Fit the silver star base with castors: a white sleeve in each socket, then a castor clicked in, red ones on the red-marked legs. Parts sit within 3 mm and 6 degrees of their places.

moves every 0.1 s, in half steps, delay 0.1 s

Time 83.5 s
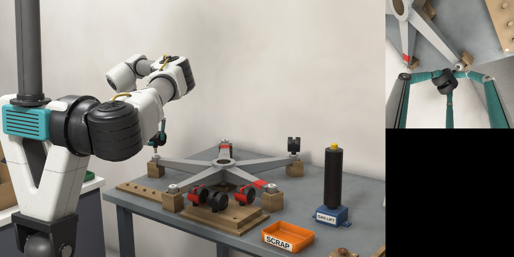C516 R463642729532586540406526521033t500474699i515509698m477513699e486565625

R498510500
R498508498t499523493i484489493
R498508498
R498508498
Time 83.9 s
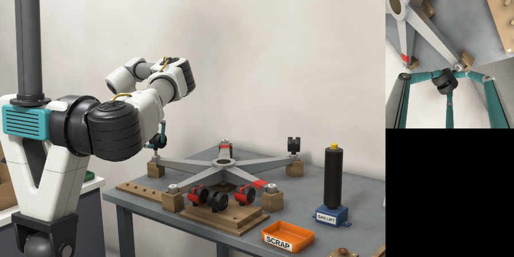C516 R463644729533585540406526522033t500474699i515509698m477513699e486566625

R498506498
hold
R498500498t499523493i485489494
hold
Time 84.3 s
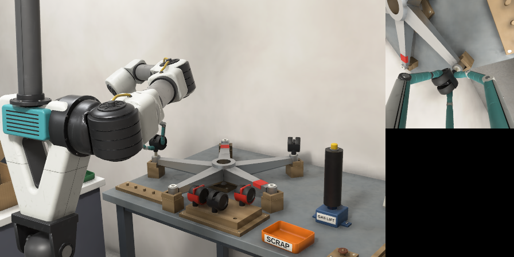C516 R463646729533585540406526522033t500474699i515509698m477513699e486567625

hold
hold
R496510498
R498522498
R498530500t499523492i486489494
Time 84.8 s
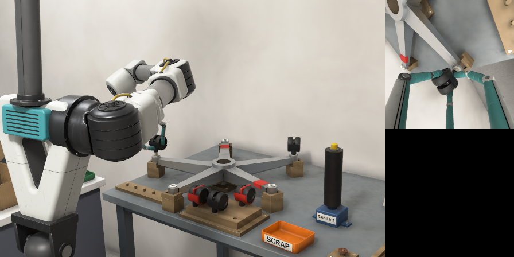C516 R463646729533585540406526522033t500474699i515509698m477513699e486567625

R500528502t499523493
R500526502
R502530502t499524493i487490495
Rt499524493i489491496
